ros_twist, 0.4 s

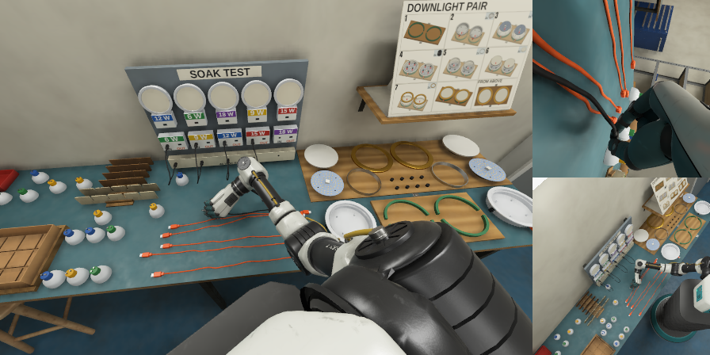R 516 -124 40, 64 53 -56, -64 77 0, 0, tips 15 38 124, 17 59 126, 7 44 64, -10 41 57, -21 41 52. Base. Head -36 50. Camera 57 -49 717, 52 -38 -77, -59 -81 0

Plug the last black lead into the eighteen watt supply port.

twist: {linear: {x: -0.088, y: -0.156, z: 0.129}, angular: {x: 0.01, y: 0.04, z: -0.51}}
gripper: {position: 0.000}
thumb: {thumb_x: 0.000, thumb_y: 0.000, thumb_z: -0.001}
index: {index_x: 0.000, index_y: 0.002, index_z: 0.000}
middle: {middle_x: 0.000, middle_y: 0.003, middle_z: -0.002}
ring: {ring_x: 0.002, ring_y: 0.006, ring_z: -0.004}
little: {little_x: 0.000, little_y: 0.000, little_z: 0.000}
cmd_vel: {linear: {x: 0.000, y: 0.000}, angular: {z: 0.000}}
head: {pan: 0.00, tilt: 0.00}
